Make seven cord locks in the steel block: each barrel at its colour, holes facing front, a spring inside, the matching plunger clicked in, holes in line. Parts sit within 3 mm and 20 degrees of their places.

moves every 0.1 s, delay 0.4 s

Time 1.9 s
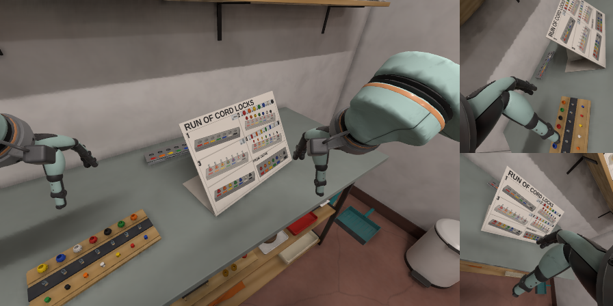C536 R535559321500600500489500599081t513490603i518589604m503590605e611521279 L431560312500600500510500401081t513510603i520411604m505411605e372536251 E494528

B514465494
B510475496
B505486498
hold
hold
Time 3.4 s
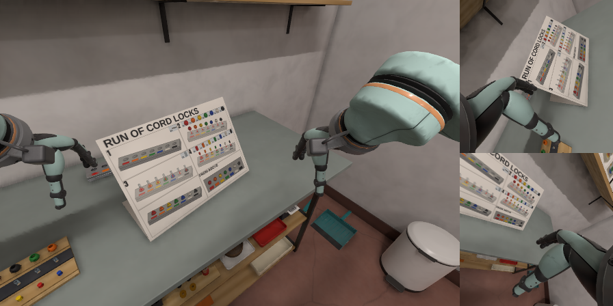C536 R535559320500600500489500599081t513490603i518589604m503590605e610521279 L430560312500600500511500401081t513510603i520411604m505411605e371536251 E494528

E555509
E588515
E617520
E636523
E645524
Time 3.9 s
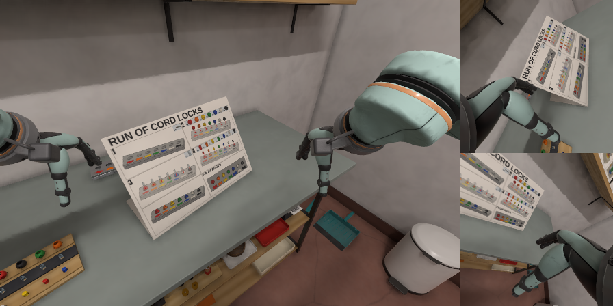C536 R538559319500600500492500600081t513490603i518589604m503590605e612521275 L433559314500600500507500400081t513510603i520411604m505411605e372536255 E496528

E642524
E628521
E603517
E569512
hold
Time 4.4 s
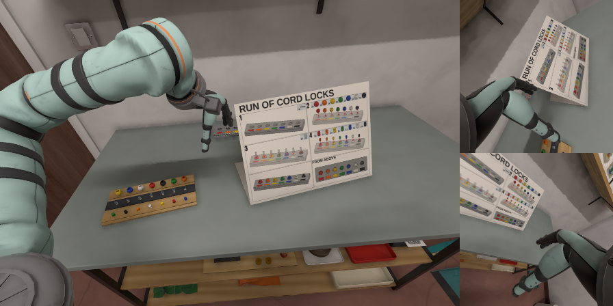C541 R584557281500600500551500586081t513490603i518589604m503590605e620519203 L496557337500600500449500414081t513510603i520411604m505411605e412534323 E531534

hold
hold
hold
hold
hold
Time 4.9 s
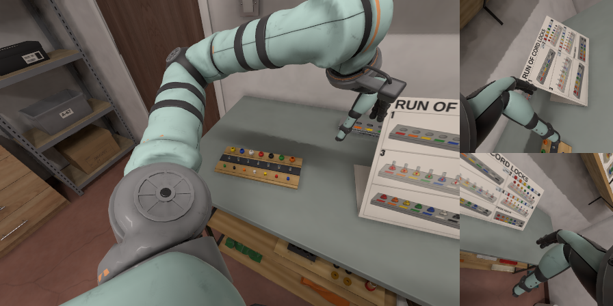C543 R600556231500600500588500548081t513490603i518589604m503590605e591518145 L552557324500600500412500452081t513510603i520411604m505411605e473533355 E562539

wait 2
L499500499500501500500
L499504498499503501500
L499507498498505502500e502514502
L498510498497507503500e502519503
L497513498496509503500e499522503
L497515499495510502500e497528503
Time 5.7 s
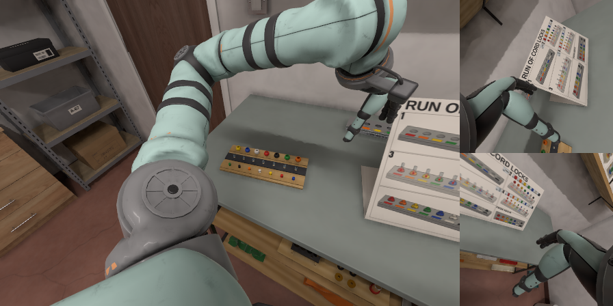C543 R600556230500600500588500547081t513490603i518589604m503590605e590518145 L553558323499600499411499455081t513510603i520411604m505411605e474534355 E562539

L495517501494511502500e494531502
L492520503493512502500e491534500
L490521505492511500500e487538498
L487522509492510499500e481539496
L484523514492509498500e475540493
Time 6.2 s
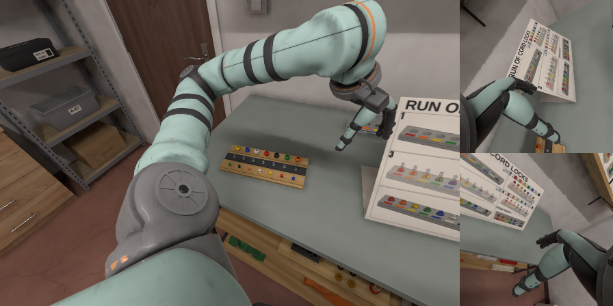C543 R600556230500600500588500547081t513490603i518589604m503590605e590518145 L552565323495600492405492469081t513510603i520411604m505411605e473543356 E562539

L479524518493508497500e471539489
L474525522494505496500
L469524526495503495500
L462523530498501495500e455525479
L456523532500498496500e451517476
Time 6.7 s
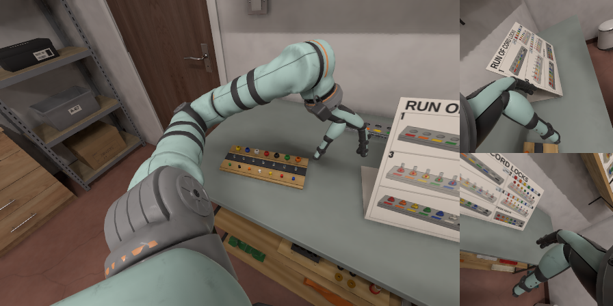C543 R600556230500600500588500547081t513490603i518589604m503590605e590518144 L544579329494597477401492491081t513510603i520411604m505411605e459569353 E562539

L452521533502496497500e451511473
L447517532505495498500e453504471
L444514530507495500500e454498470
L443510527508495501500e458492471
L444505524508495502500e462488472
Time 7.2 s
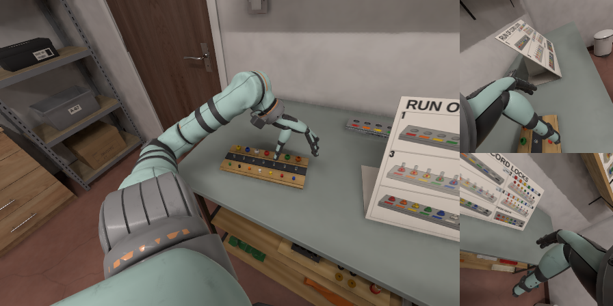C543 R600556230500600500588500548081t513490603i518589604m503590605e590518144 L525591344504596473400501492081t513510603i520411604m505411605e439580343 E562539

L447502520509495503500e467485474
L452499517509496504500e472483477
L458496513508497505500e478483481
L467495509506497504500e484486485
L476495505505498503500e489490489
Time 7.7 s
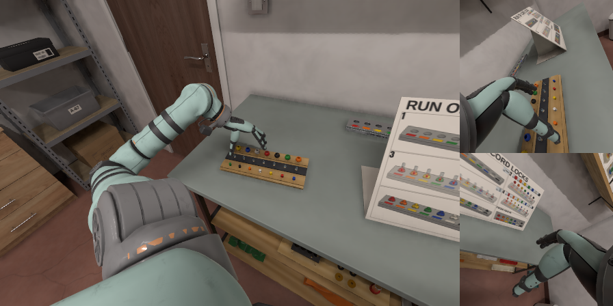C543 R600556230500600500588500547081t513490603i518589604m503590605e591518145 L494597360507599487402504482081t513510603i520411604m505411605e415580326 E562539

L485496502503499503500e493492494
L494497500
hold
L499499499
hold
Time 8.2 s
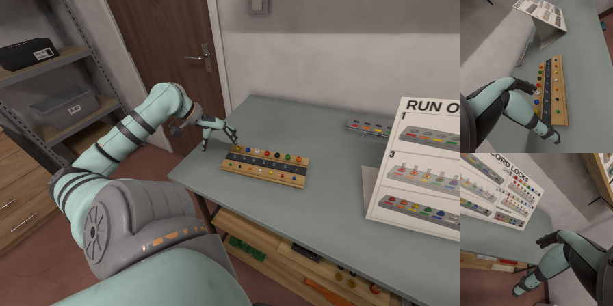C543 R600556230500600500588500547081t513490603i518589604m503590605e591518145 L475595367500600500403500477081t513510603i520411604m505411605e403572314 E562539

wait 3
L500497498
hold
hold
L500498498501500500500i500501500
L504499498504498501500t500494501i500509501m500506500
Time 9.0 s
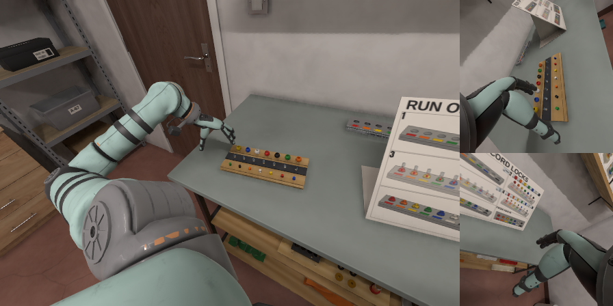C543 R600556230500600500588500547081t513490603i518589604m503590605e591518145 L474596367500600500403500477081t513510603i520411604m505411605e402571314 E562539

L508501498508496503500t500489501i500514501m500512500
L513504498512495505500t500488501i500514500m500512500
L519506498515494506500t500488500i500512500m500512500
L525508498516493507500t500489500i500512500m500512500
L530509499516492507500t500488500i500512500m500512500e515507519
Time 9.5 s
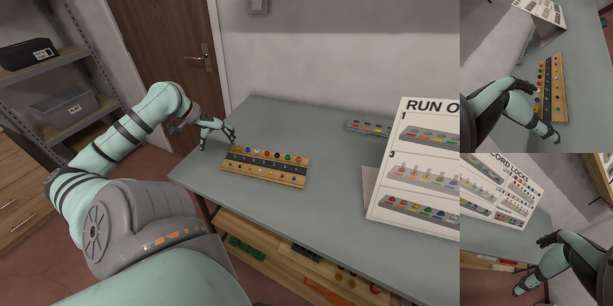C543 R600556230500600500588500547081t513490603i518589604m503590605e591518145 L475595366499600502403499476081t513509604i520414605m505412605e402572314 E562539

L534511499516493506500t500488500i500512500m500512500
L537512499516493506500t500489500i500505500m500512500
L538512499516493506500t500490500i500505500m500505500
L537512499517493506500t500497500m500505500e541505535
L535512499516493506500t500496500e546511531
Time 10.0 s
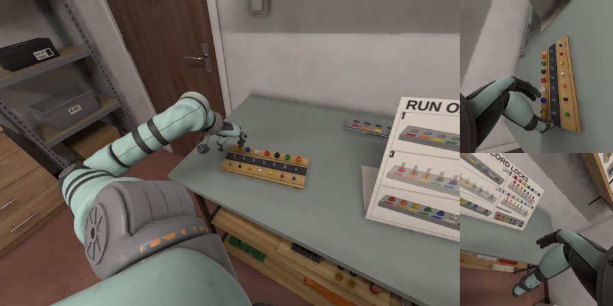C543 R600556230500600500588500547081t513490603i518589604m503590605e591518145 L486600367485595527407495463044t513491605i520436605m505432605e407574319 E562539

L532511500516493506500t500495499i500503499m500504499e548520523
L526508500516494506500t500498500i500501500m500501500
L521506499516494506500
L515505498513494505500i500499500
L511503498510496504500
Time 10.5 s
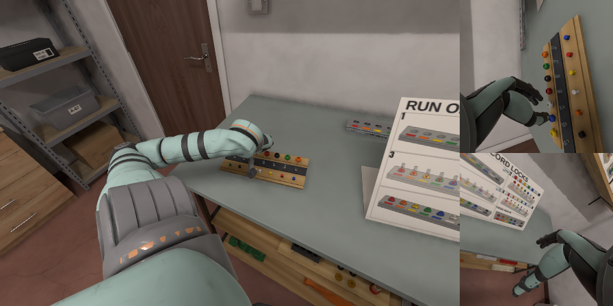C543 R600556230500600500588500547081t513490603i518589604m503590605e590518145 L508608368466578553415498448022t513478605i520444605m505444605e432580340 E562539

hold
L500499499502500501500
L499499499
hold
hold
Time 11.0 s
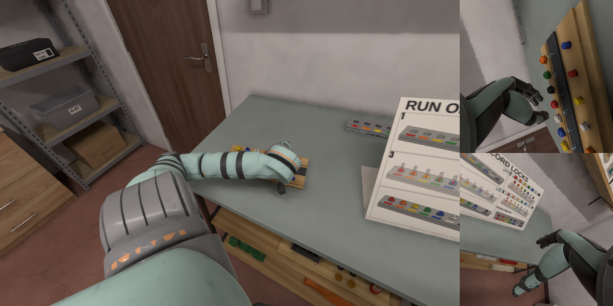C543 R600556230500600500588500547081t513490603i518589604m503590605e590518145 L517611369454560565420503440020t513477605i520445605m505444605e446591340 E562539

hold
L494498502499500500500
L488498506
L480499510499501500500e477476506
L473499514498502500500e469463507
L465499518498502500500
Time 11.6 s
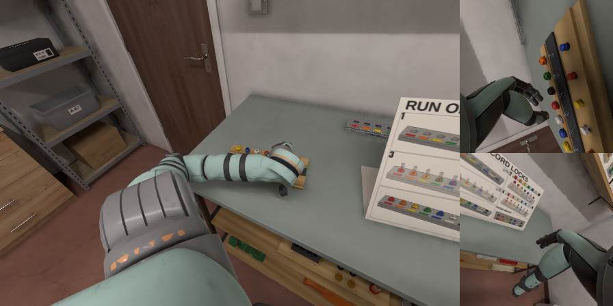C543 R600556230500600500588500547081t513490603i518589604m503590605e590518145 L517611369453559566420503440020t513477605i520444605m505444605e445591340 E562539

L461499520498502500500
L465499519498502500500
L471498516498502500500
L479498511
L486498507499501501500
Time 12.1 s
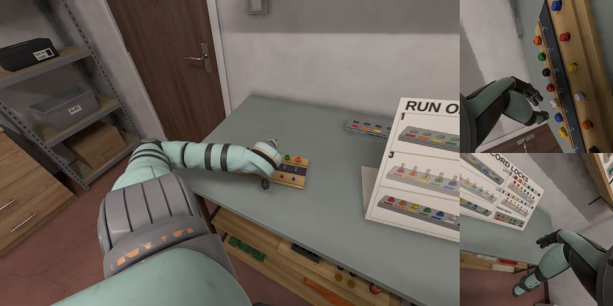C543 R600556230500600500588500547081t513490603i518589604m503590605e590518145 L505612376455561565419502442020t513477605i520444605m505444605e432576341 E562539

L492498503
hold
hold
hold
L503495501501499498500
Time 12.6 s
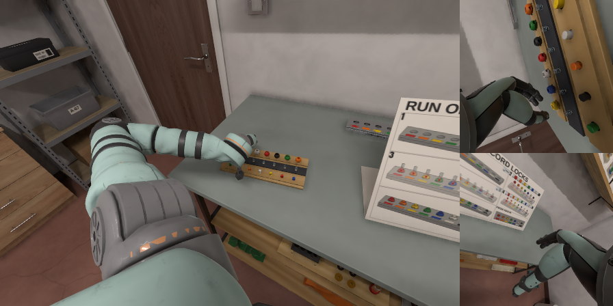C543 R600556230500600500588500547081t513490603i518589604m503590605e591518145 L491612383457563565417499445020t513477605i520444605m505444605e420559338 E562539

L507492504503499497500
L512488508504499496500
L516484511504498495500e511503508
L518482513505498495500e515501510
L517483512505499495500
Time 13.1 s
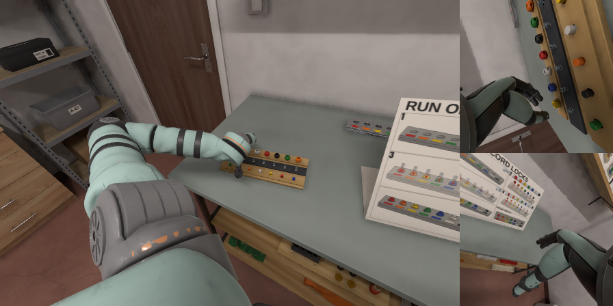C543 R600556230500600500588500547081t513490603i518589604m503590605e591518145 L492611385457562565417502444020t513477605i520444605m505444605e421560339 E562539

L513486509504499495500
L508491505503499496500
L504494502
hold
L500498499501500500500
